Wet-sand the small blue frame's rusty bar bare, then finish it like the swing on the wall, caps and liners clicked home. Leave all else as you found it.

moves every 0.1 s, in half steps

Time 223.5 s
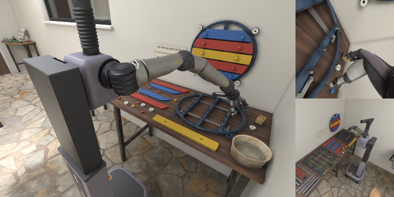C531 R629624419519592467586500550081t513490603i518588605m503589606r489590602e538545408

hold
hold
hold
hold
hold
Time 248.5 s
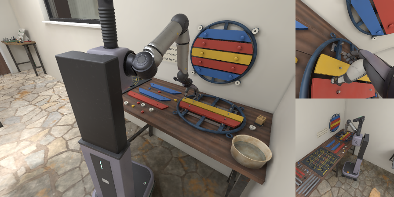C531 R573627474501600499594500535068t513499604i518579605m504579605r490580602e534512454

R408502643502526502500
R405500649502494502500
R403500658504464501500e397530547
R403500660502446502500e449520522
R407498659502438500500e486516511
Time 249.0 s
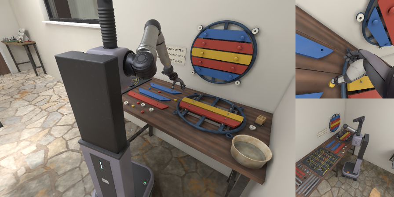C531 R554628504500600499593500538068t513499604i518579605m504579605r490580602e505519472

R407498659502436500500e504520509
R410500652502438500500e516528511
R416510641502440500500e533540512
R433526615502452500500e545554513
R458548578502468500500e544566516
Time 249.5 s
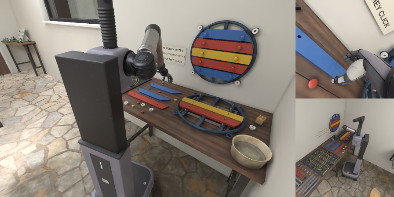C531 R537630533500600500569500572068t513499604i518579605m504579605r490580602e507525474

R478552545e529562515
hold
hold
R498504500
hold
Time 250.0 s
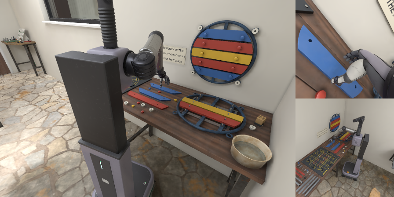C531 R535637539500600500564500577068t513499604i518579605m504579605r490580602e511533476

hold
hold
R497512496
R495526495500498500500
R495534495
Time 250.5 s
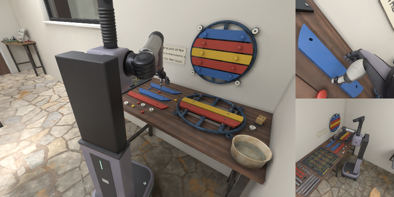C531 R534638538500600500564500577068t513499604i518579605m504579605r490580602e511534476

R497534496
R498526498
R498520498t500505500i500494500m500496500r500496500
R498512500t500506500m500495500
Rt500506500i500494500m500495500r500496500
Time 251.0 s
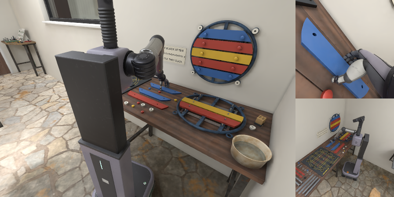C531 R534644538500600500564500577061t513502604i517575605m504576605r490577602e513539477

Rt500506500i500496500m500495500r500496500
R500500498t500503500m500499500r500495500
Rt500509500i500494500m500498500r500493500
Rt500516499i500491500m500497500
Rt500519499i500490500m500496500r500498500
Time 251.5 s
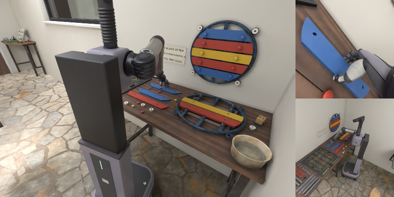C531 R534644538500600500564500577055t513505604i518572605m504573605r490572602e513539477

Rt501520498i500489499m500495499
R498494498i500488499
R498486498
R498458498
R499430496
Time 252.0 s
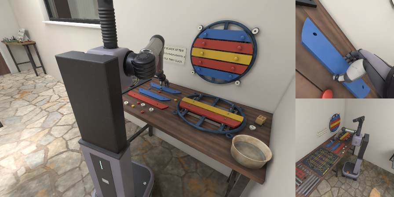C531 R534643538500600500564500577053t513507604i518572605m504572605r489573602e512538477

R509408476
R522408445
R538430405
R552460373
R558482352e632452404
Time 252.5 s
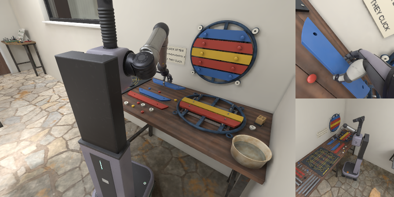C531 R540628526501600500564499577053t513507605i518572605m504572605r489573602e520521468

R562494341e637468389
R561496335e629478379
R562498331e614486367
R562498331e600490358
R562498331t499518498m500495500e586496346
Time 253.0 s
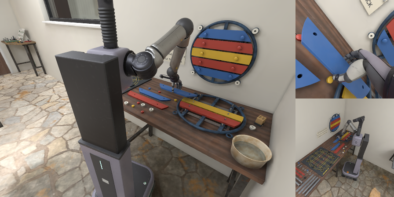C531 R553627494500600501564499577053t513507605i518572605m504572605r489573602e545516444

R562498331e570498337
R562500331e550500333
R563500333e530500333
R561502333e510496347
R561502333e493490371
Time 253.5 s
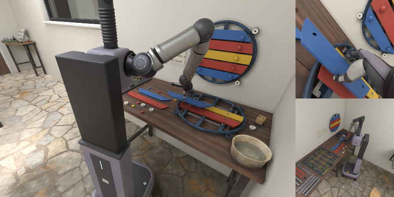C531 R567627461500600501564499577053t512506604i518572605m504572605r489573602e555516411

R563502333e481486396
R561500337e479484423
R557502348e483486454
R545510377t501519498e495496483
R530516413e504508501
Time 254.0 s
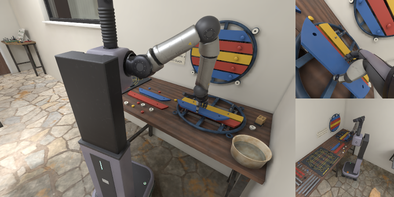C531 R579628431500600501564499577053t512506604i518572605m504572605r489573602e552513396

R515516450
hold
hold
hold
R498498500498500500500
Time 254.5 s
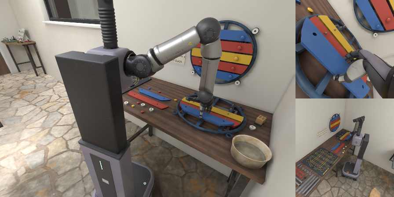C531 R581630424500600501564500577053t513506604i518572605m504572605r489573602e553515397

hold
hold
hold
R499500504
R501504504e506508511
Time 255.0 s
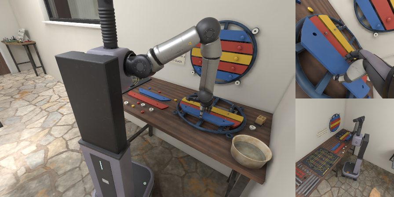C531 R581630424500600500564500577053t513506604i518572605m504572605r489573602e553514397

R501510504e511512516
R501514504e512514520
R498520502e514520520
R498522500e516524517
R498522500t502519498i499489499e516524517
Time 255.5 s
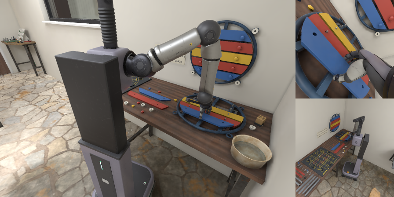C531 R582633424500600500564500577053t513506604i518571605m504572605r489573602e555517401

R498522502e513520516
Re508514511
hold
R498506500500500500500
Rt502518499i500490500m500497500
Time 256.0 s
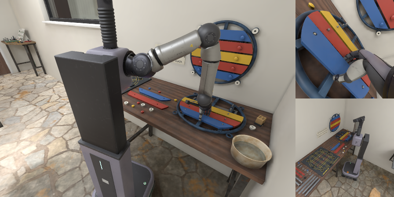C531 R582636424500600500564499577053t513506604i517571605m504572605r489572602e557519403

Rt502517499
hold
Rt501514499i500492500
R500506502t500505500i500497500m500499500r500499500e503506505
R500510502t500499500i500501500m500501500r500501500e506508511
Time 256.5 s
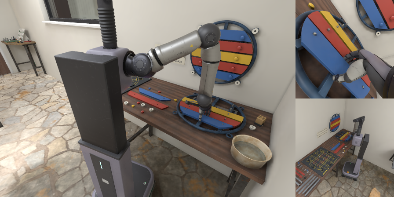C531 R582636424501600501563499577054t513505604i517571605m504571605r489572602e557520403

Rt500498500i500502500m500503500r500503500
Rt500498500i500504500m500505501r500504500
Rt500497500i500505500m500505501r500504500
R498504502i500505500m500506501
R501498504t500499500m500506501r500504500
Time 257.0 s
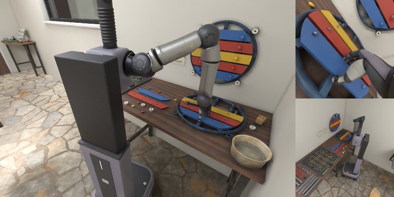C531 R581637424501600501564499577060t513501604i518573606m504573604r490575602e558520404

R501490504i500505499m500507501e496490519
R501474506i499505499r500503500e488476533
R499458506500496500500t500498500i499509499m499510500r500506500e482464544
R494444511500478500500i500508499m499509500r500503500e476456545
R480444514498458500500i501503500m500502500e474460554
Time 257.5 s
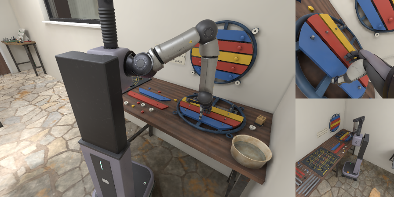C531 R582632425500600501562499579071t513499604i517582605m503583605r490581603e555516410

R459456531498438500500i501498500m500497500e477470549
R438472547500426500500i500497501
R422486560500418502500
R413494566500416502500
R410498569500416500500
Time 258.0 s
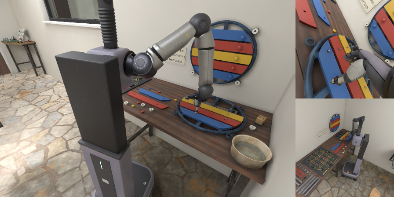C531 R571626433500600500518500598069t513499604i517580605m503580605r490581603e552511419

R408498569500416500500
R408498571500416500500
R408498571500414500500e483498556
R408500571500414500500e480498561
R410500569500414500500e474500566
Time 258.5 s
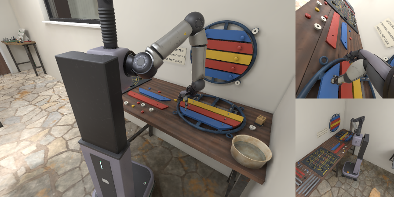C531 R553626447501600500461500592069t513499604i517580605m503580605r490581603e548510429

R410500569500416500500
R410498569500416502500
R412498569500416502500
R413498566500416502500
R415500564500416500500
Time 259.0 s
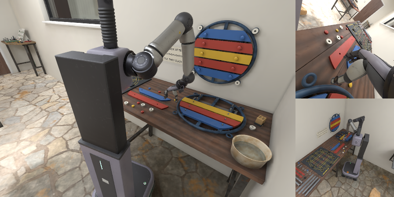C531 R536626461500600500417500555069t513499604i517580605m503580605r490581603e539511446

R415500564500416500500
R415500564500416500500e423512576
R415498564500416500500e418514569
R417498563500416500500
R416498561500414500500
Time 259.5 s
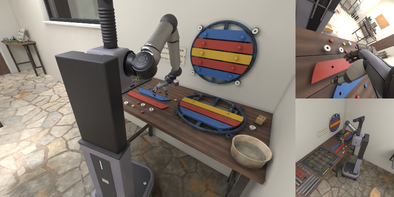C531 R520626474500600500400500501069t513499604i517580605m503580605r490581603e524513461

R414500562500414500500
R414500562500416500500e410524548
R416502561500416500500e420528540
R420504561500418500500
R429518553500426500500
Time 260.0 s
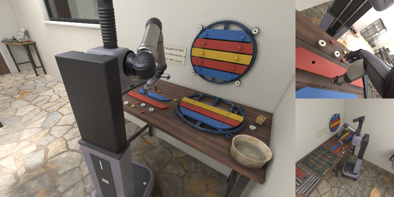C531 R504626486500600500416500445069t513499604i517580605m503580605r490581603e506517471

R441534544500438500500
R459554531500458500500
R475562517
R487550509
hold
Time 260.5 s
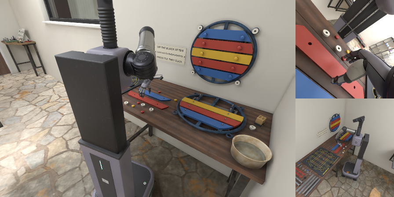C531 R496635492500600500435500424069t513499604i517580605m503580605r490581603e498528476

hold
hold
R500500498
hold
hold
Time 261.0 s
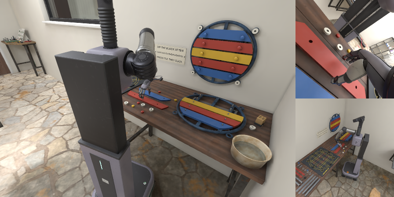C531 R496637492500600500435500424069t513499604i517580605m503580605r490581603e498529477

hold
R500500498
R499500496
hold
hold
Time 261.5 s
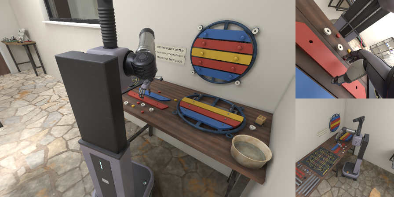C531 R496637492500600500435500424069t513499604i517580605m503580605r490581603e498530477

hold
R494512499500498502500
R489524498
R489534498
R492532500500498500500
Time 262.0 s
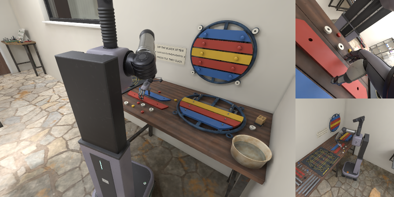C531 R495640492500600500436500423069t513499604i517580605m503580605r490581603e498532477

R496528499
R498520500t500505500i500496500m500495500r500497500
R500514500r500490500
Rt500505500i500496500m500495500
Rt500505500i500496500m500495500r500496500
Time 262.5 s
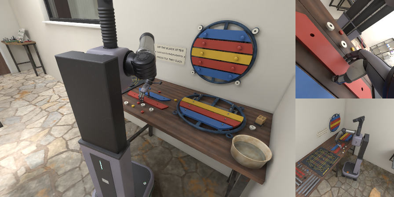C531 R494644492500600500436500423060t513503604i517576605m503575605r490573603e498536478

Rt499505500i500496500m500495500r500501500
R498500498t499500500i500496500
Rt500506500i500498500m500499500r500500499
Rt501513500i500495500m500497500
Rt501520499i500493500m500496500r500498500
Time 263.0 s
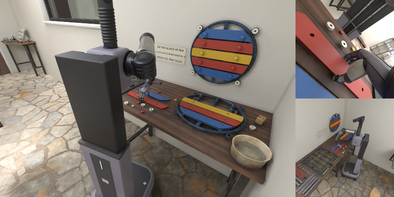C531 R494644492500600500436500423055t513505604i517572605m503573605r489573602e498536479

R500494498t501518499r500497500
R500486498t501518498i500490499m500493499e505488497
R500458498e504462489
R502430500500502500500
R514406499500508500500t500518498
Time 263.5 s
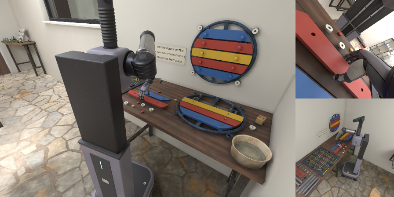C531 R495640492500600500436500423053t514507605i517572605m503572605r489573602e499532477

R530402496500518500500
R560420492500540500500
R586446489500560500500
R607470487500576500500e594472469
R619482484500584500500
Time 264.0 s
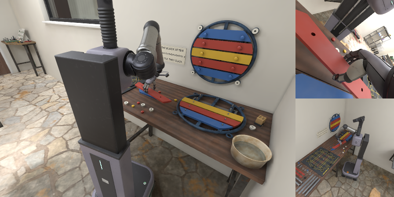C531 R504626491500600500421500439053t514507605i517572605m503572605r489573602e507520472

R626488485500588500500
R627490483498588500500
R627492485500588500500
R627492485500588498500e588500452
R626492485500588498500
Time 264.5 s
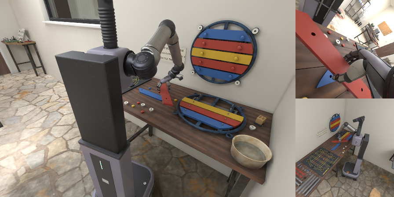C531 R532624488499600500400499500053t514507605i517572605m503572605r489573602e526519464

R625490483500588498500
R624492479500588500500
R624494475500588500500t499518498i500491500
R621496472500588500500
R618498468500586498500e553506447
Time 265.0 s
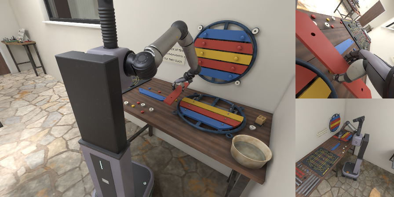C531 R557623484499600500418499557053t513507605i517572605m503572605r489573602e539520454

R613500465500586498500e549506448
R613500461500588498500e545506448
R610502460500588500500e539508451
R610502458500588500500e536508454
R609504454500588500500e532510457
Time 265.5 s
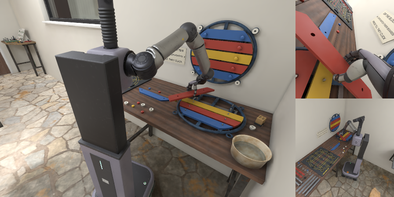C531 R577624478500600500459500591053t513507605i517572605m503572605r489573602e548521444

R609504452500588498500e529512462
R609506452500588498500e526514466
R609506452500588498500e523516471
R607506454500586498500e520520480
R604508457500584498500e519524484
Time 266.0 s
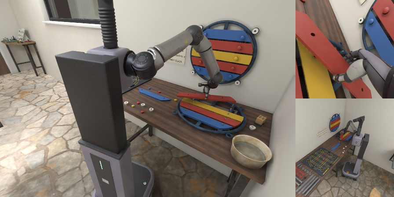C531 R602625468500600500524500597053t513507605i517572605m503572605r489573602e553524438

R583520465500580498500
R558530474500570500500
R532528486500550500500
hold
hold
